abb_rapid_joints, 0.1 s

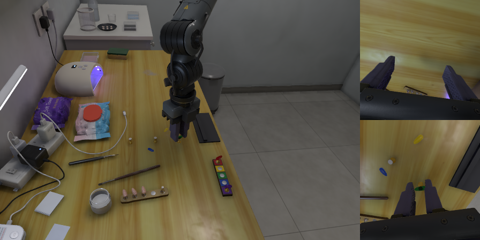R joints 76 50 -122 97 -48 -14 16, 398 -320 50, 0 0 -100, -88 -47 0, 22. L joints -1 3 -14 107 3 -98 12, 434 167 116, 12 0 -99, 0 100 0, 94. Torso joints 497. Base. Camera 512 207 540, -16 -76 -63, -99 16 7
T_ROB_R: MoveAbsJ [75.9,50.1,-121.8,96.5,-48.1,-13.6,15.7], vmax, fine, tool0;
T_ROB_R: g_MoveTo 21.9;
T_ROB_L: MoveAbsJ [-1.2,2.6,-14.3,106.7,2.7,-98.3,11.8], vmax, fine, tool0;
T_ROB_L: g_MoveTo 94.0;
Set_torso [496.8];
Set_base [0.0,0.0,0.0];

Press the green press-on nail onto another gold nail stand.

T_ROB_R: MoveAbsJ [77.1,50.4,-121.2,102.4,-50.7,-16.0,27.3], vmax, fine, tool0;
T_ROB_R: g_MoveTo 15.3;
T_ROB_L: MoveAbsJ [-1.2,2.6,-14.2,106.8,2.7,-98.4,11.7], vmax, fine, tool0;
Set_base [0.0,-0.2,0.0];
